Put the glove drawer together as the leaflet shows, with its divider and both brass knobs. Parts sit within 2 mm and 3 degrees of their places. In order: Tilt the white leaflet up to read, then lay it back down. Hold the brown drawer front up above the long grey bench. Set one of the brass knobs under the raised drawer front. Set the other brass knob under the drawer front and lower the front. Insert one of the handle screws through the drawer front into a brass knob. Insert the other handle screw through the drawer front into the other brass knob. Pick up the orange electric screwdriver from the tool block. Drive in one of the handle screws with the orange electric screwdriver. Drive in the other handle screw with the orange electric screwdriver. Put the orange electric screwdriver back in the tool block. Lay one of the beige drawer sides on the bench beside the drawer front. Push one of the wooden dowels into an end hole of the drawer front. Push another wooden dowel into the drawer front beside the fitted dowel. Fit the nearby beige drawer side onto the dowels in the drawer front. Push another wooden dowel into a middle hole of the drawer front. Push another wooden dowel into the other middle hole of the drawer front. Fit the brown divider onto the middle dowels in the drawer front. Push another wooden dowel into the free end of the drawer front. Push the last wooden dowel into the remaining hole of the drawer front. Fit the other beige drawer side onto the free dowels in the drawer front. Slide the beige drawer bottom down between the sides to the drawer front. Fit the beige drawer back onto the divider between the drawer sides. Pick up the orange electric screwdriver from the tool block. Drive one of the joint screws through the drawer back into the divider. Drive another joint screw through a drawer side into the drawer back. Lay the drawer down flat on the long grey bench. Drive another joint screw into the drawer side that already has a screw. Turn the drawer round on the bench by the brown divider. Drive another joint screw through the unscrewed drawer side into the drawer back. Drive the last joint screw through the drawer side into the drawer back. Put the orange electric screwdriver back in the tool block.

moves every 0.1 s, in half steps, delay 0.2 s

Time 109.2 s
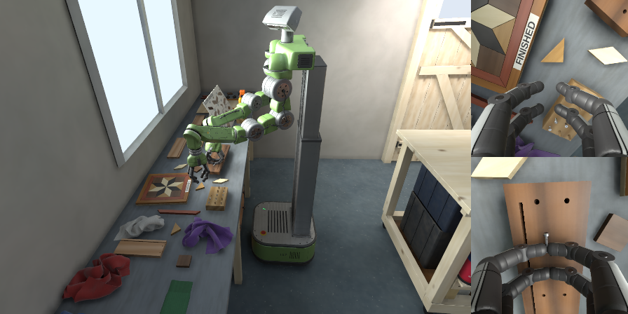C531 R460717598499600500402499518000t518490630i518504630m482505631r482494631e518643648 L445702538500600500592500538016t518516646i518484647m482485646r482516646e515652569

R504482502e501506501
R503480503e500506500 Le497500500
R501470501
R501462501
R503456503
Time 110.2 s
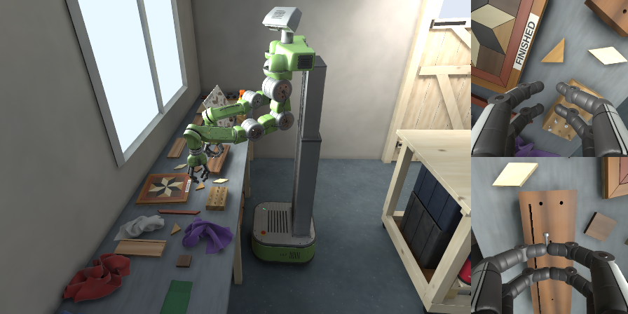C531 R460705598499600500402499518000t518490630i518504630m482505631r482494631e519640648 L445702538500600500592500538016t518516646i518484647m482485646r482516646e515652569

R496494507500498503500 L500496508503498500500
R480482516497498511500 L491486528511498498500
R458470526494498522500 L479476553520496495500
R438464536492498535500 L468470577530494491500
R424462547490496545500 L462468594537494487500
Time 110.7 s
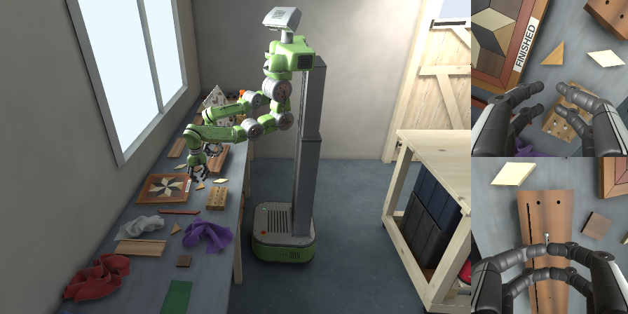C531 R458703599496600499402496517000t518490630i518504630m482505631r482494631e519640649 L444701541501600503592498539016t518516646i518484647m482485646r482516646e514650569

R416468554487496551500e516520526 L456470602544492486500e438452490
R412474555487496553500e515508525 L454476606549492485500e432472489
R411478557486496555500e516504526 L456480608550492483500e432488489
R416482557486496555500e519506529 L457480609550492483500e435498495
R423484553486496552500e519502526 L456478610550490483500e438502498
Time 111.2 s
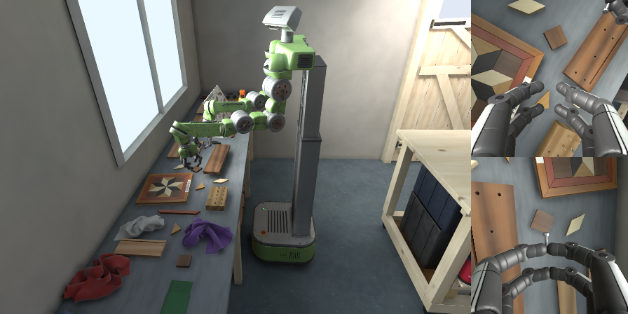C531 R437695610460591490409462517000t518490630i518504630m482505631r482494631e525645660 L434694565511593536588474540016t518516646i518484647m482485646r482516646e500639567

R436486546489496546500e514498520 L458478608549490485500e443508501
R451488535492496535500 L464480599544492486500
R467492526494498525500 L469484587537492487500
R485496514497500514500 L475486567530494491500
R498498504 L484490548521496494500
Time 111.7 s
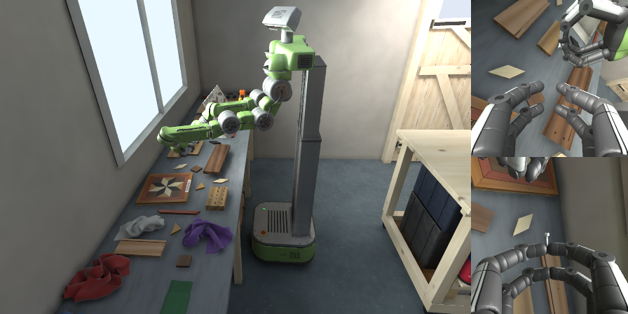C531 R416690622429567480430432519000t518490630i518504630m482505631r482494631e531645668 L423689593520567571579446529016t518516646i518484647m482485646r482516646e485638567

R503498500 L495494524511496498500
Re497558500 Le499526501
Re493606498 Le500524500
Re492596497 Le499522499
hold
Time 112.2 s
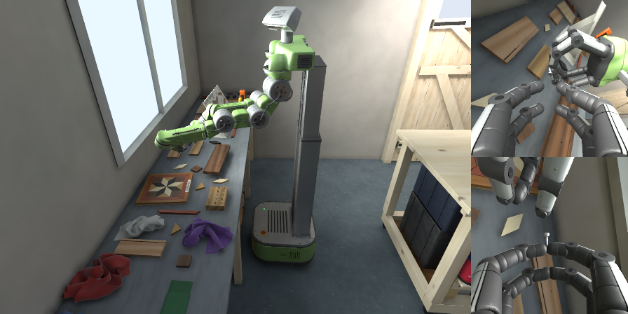C531 R414690623425563479434428520000t518490630i518504630m482505631r482494631e531651669 L419686604521554582575438522016t518516646i518484647m482485646r482516646e480637569

Re496506498 Le497512500
L503498503500500500500
hold
hold
hold
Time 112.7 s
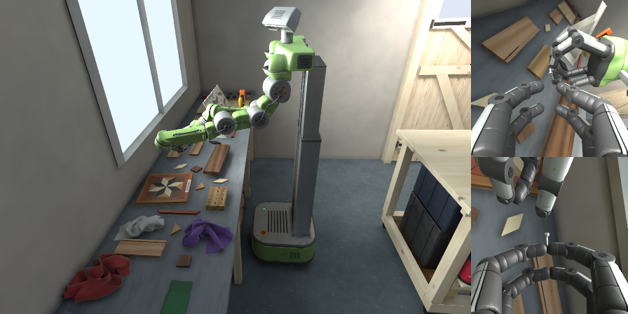C531 R414690623425563479434428520000t518490630i518504630m482505631r482494631e531663669 L419687604521554582575437523016t518516646i518484647m482485646r482516646e481640569

Re499486501 L503500509500502500500
L502504517
L503504524503502500500
L503506524
L502500514500502500500
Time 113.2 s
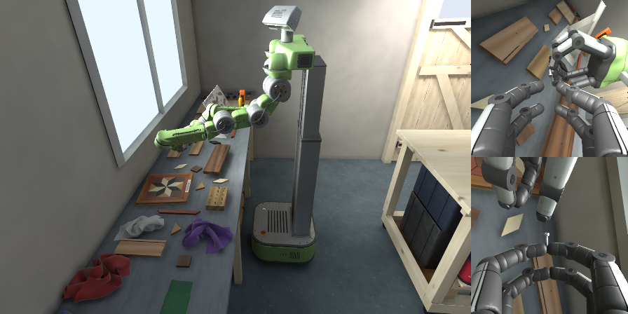C531 R414689623425562479434428520000t518490630i518504630m482505631r482494631e531661669 L418687605521554582575437522016t518516646i518484647m482485646r482516646e480639569

L503498506
hold
hold
Re499488501 L503500506e496492501
L501500513
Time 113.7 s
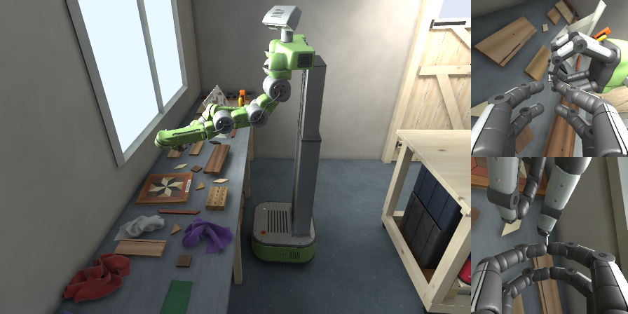C531 R414690623425563479434428520000t518490630i518504630m482505631r482494631e531661669 L418688608523553582575437520016t518516646i518484647m482485646r482516646e479640571

L502500517
L504504516
hold
hold
hold
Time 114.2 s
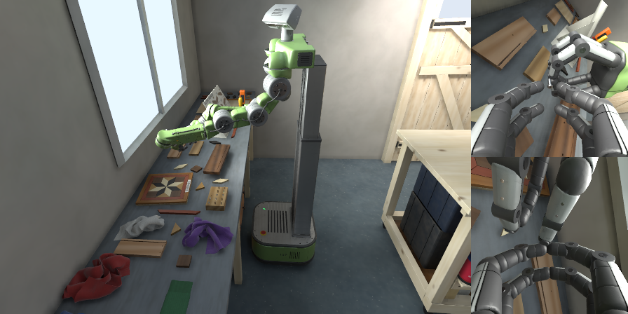C531 R414690623425563479434428520000t518490630i518504630m482505631r482494631e531659669 L418689611523553582575437520016t518516646i518484647m482485646r482516646e479639572

L504498502
hold
L504498504501500501500
hold
L504498504
L503496503500498500500
hold
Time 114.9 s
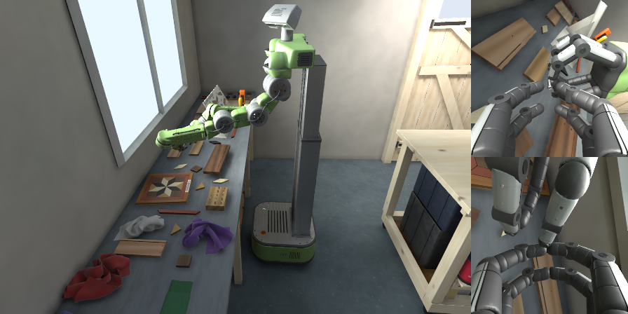C531 R414690623425563479434428520000t518490630i518504630m482505631r482494631e531659669 L418689611522553582575437520016t518516646i518484647m482485646r482516646e479640572

hold
L504498502t500498500i500503500m500502500r500498500
Lt500496500i500505500m500504500r500495500
L506500500
Lt500496500i500505500m500504500r500495500
Lt500496500i500505500m500504500r500495500
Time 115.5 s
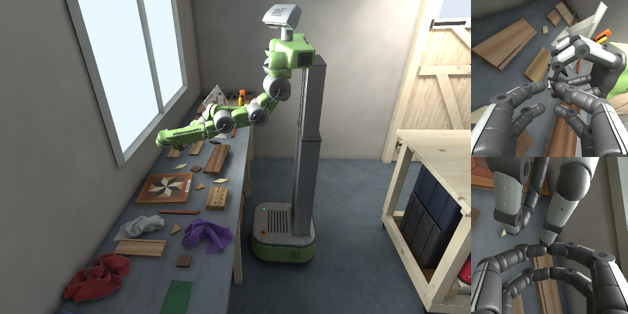C531 R414690623425563479434428520000t518490630i518504630m482505631r482494631e531659669 L418689611522552582575437520010t518514646i518487647m482487646r482513647e480640572

Lt500496500i500502500m500504500r500495500
Lt500501500i500500499m500504500r500495500
Li500500499m500504500r500496500
Lt500498500i500503499m500501500r500499500
Lt500494498i500509497m500506497r500494497
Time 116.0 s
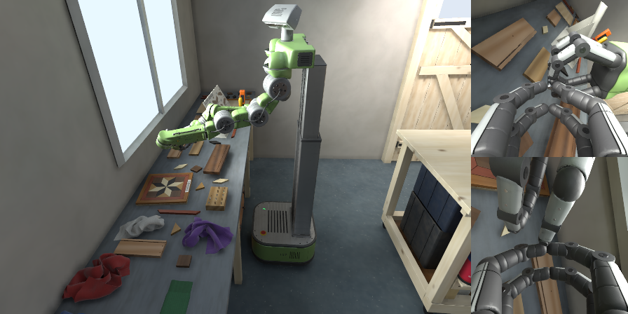C531 R414690623425563479434428520000t518490630i518504630m482505631r482494631e531659669 L419689611522552582575437520007t518512647i518489647m482492647r482506647e480640572

Lt500493498i500510497r500493496
Lm500506497
hold
hold
Rt500501499i500497498m500497498r500503498
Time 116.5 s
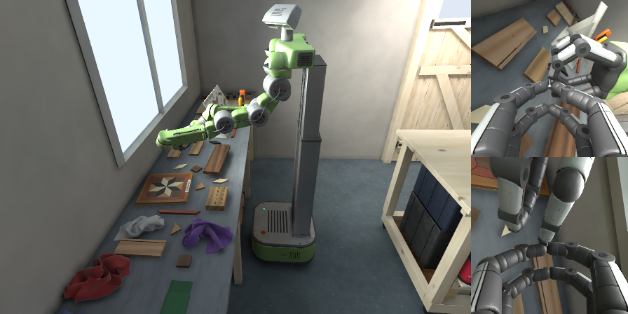C531 R414690623425563479434428520000t518490630i518504630m482505631r482494631e531659669 L419689611522552582575437520004t518510647i518490647m482493646r482505646e480640572

Rt500500501i500499500m500499500r500501500
Rt500499500i500501500m500501500r500499500
Rt500498500i500502500m500502500r500498500
Rt500497500i500503500m500502500r500498500
Rt500497500i500504500m500503500r500497500
Rt500492500i500512500m500510500r500491500
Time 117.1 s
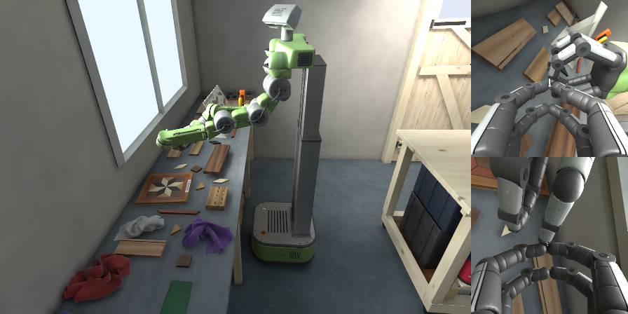C531 R414690623425563479434428520001t518488630i518505630m482507631r482492631e531659669 L419689611522552582575437520004t518510647i518490647m482493646r482505646e480640572

Rt500494500r500491499
Rt500497500
Rr500497500
hold
hold
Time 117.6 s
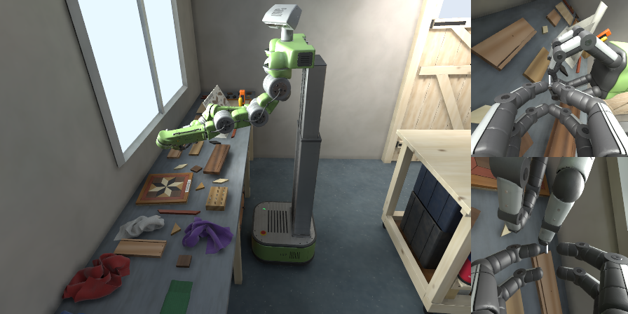C531 R414690623425563479434428520020t518481630i518517630m482517631r482483630e531659669 L419689611522552582575437520004t518510647i518490647m482493646r482505646e480640572

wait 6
R502504531500504500500 L503492483
R502510564503506500500 L505488468
R501514595503510500500 L510486461494504503500
R502510613501514501500 L517490465489508505500
R509498623497518506500 L525496477478514512500
R516484625493522510500 L536504488468520516500
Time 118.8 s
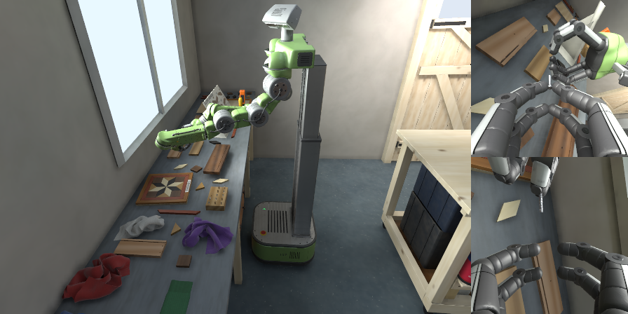C531 R414692634424563482435428522020t518482630i518518630m482518631r482482631e534660672 L419687605522554581575438520004t518510647i518490647m482493646r482505646e480638570

R523478618491520511500 L547506494458526520500
R526478604493516510500 L554508493454528521500
R524480579494514508500 L557510493453530523500
R519484556496512507500e515504505 L557512493450530522500e565506543
R510492529e511504503 L557514493450530522500e569504542
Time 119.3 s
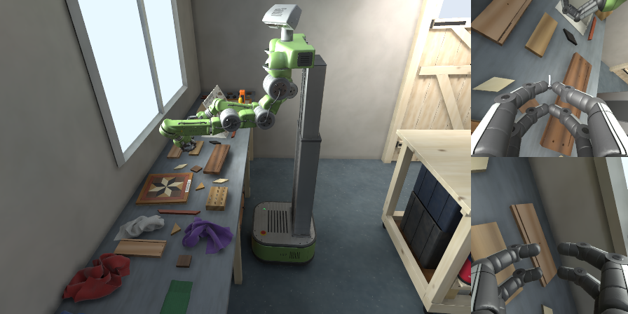C531 R418689665418557491444425536020t518482630i518518630m482518631r482482631e545663680 L428689600525578558587456522004t518510647i518490647m482493646r482505646e490639575

R504496510 L557512493450532522500e574512541
L558514492450532522500
L558512492448530521500
L562516493450530520500
L562520493451530518500
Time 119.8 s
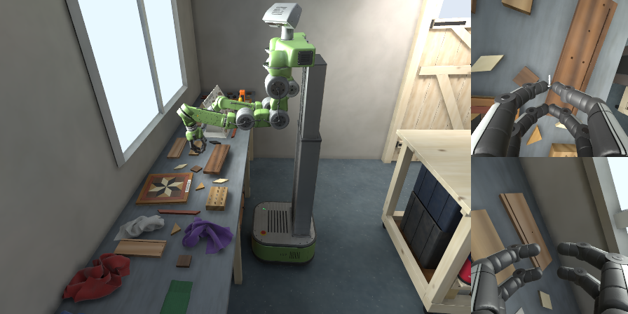C531 R420687672416554494448425540020t518482630i518518630m482518631r482482631e549663681 L442693597515598512598484510004t518510647i518490647m482493646r482505646e509644585

L560526491454528516500
L550530492460524513500e565542502
L534536495473516506500
L520538498484508504500
R500498500 L509526497
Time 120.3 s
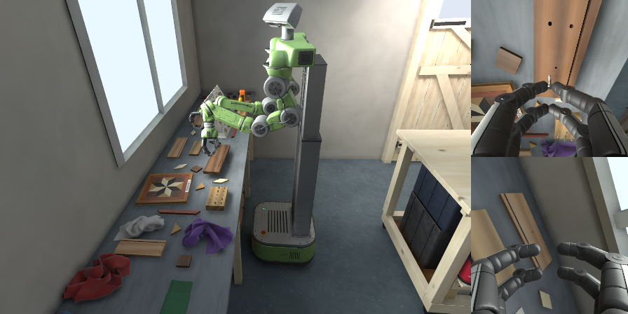C531 R420687672416554494448424540020t518482630i518518630m482518631r482482631e549663681 L457699593496595470599500488004t518510647i518490647m482493646r482505646e530657589

hold
hold
hold
hold
hold
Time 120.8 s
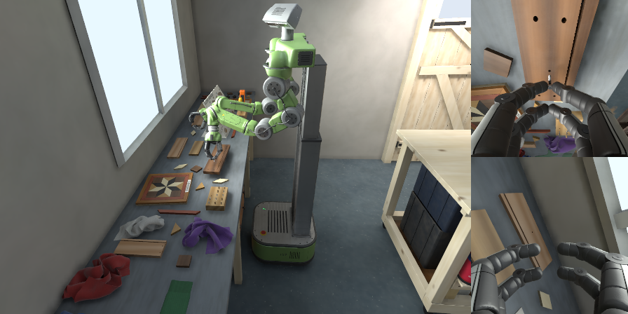C531 R420687672416554494448424540020t518482630i518518630m482518631r482482631e548664681 L459704593494593463599501484004t518510647i518490647m482493646r482505646e533660588

hold
hold
R501498499
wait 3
L501504499
L500510497500500497500
L499514499502500496500
L499512499
hold
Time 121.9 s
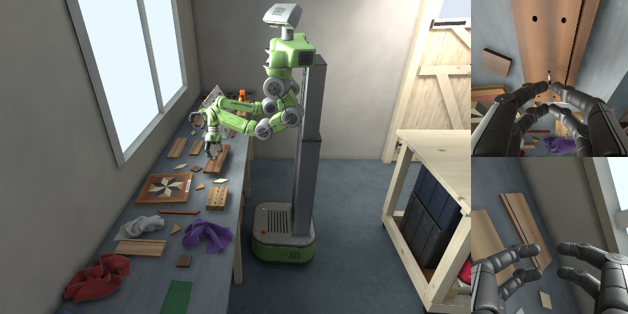C531 R420687672416554494448424540020t518482630i518518630m482518631r482482631e548664681 L459705593494593463599500484004t518510647i518490647m482493646r482505646e533661588

hold
hold
L503500503
L503500503
hold
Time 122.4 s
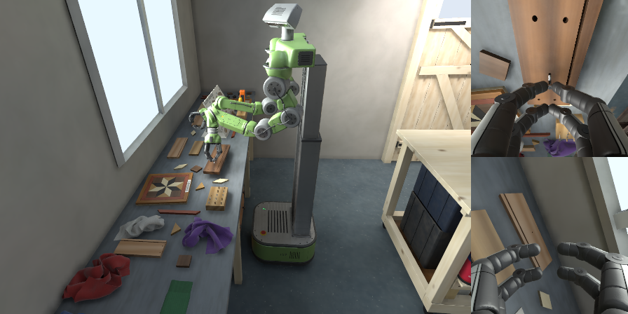C531 R420687672416554494448424540020t518482630i518518630m482518631r482482631e548664681 L458707592495593464599499484004t518510647i518490647m482493646r482505646e532661588

hold
L503502500
L501506499
hold
hold
hold
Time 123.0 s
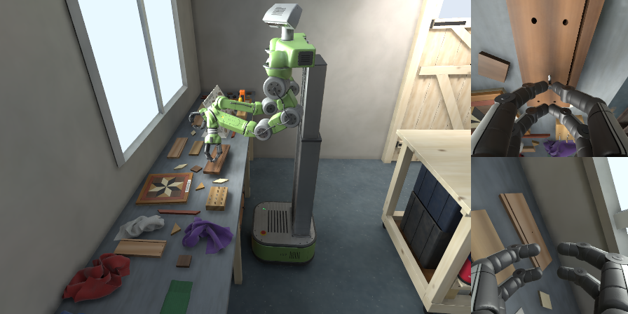C531 R420687672416554494448424540020t518482630i518518630m482518631r482482631e548664681 L458708593496593464599499485004t518510647i518490647m482493646r482505646e533661588

L503500500
L503502500
hold
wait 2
L501510501
L501518501
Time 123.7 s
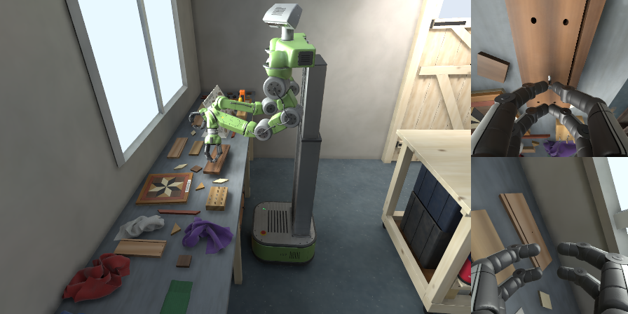C531 R420687672416554494448424540020t518482630i518518630m482518631r482482631e548664681 L458708593495593464599499484004t518510647i518490647m482493646r482505646e533661588

L501516499
hold
hold
hold
Lt500498499i500505498m500503499r500497499
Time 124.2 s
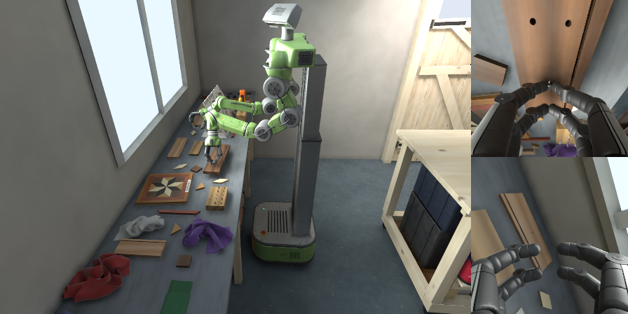C531 R420687672416554494448424540020t518482630i518518630m482518631r482482631e548664681 L458711593496593464599499484004t518510647i518490647m482493646r482505646e533663588

Lt500499500i500501500m500501500r500499500
Lt500501500i500499500m500499500r500501500
Lt500501500i500498500m500498500r500502500
Lt500502500i500498500m500498500r500502500
Lt500503500i500497500m500497500r500503500
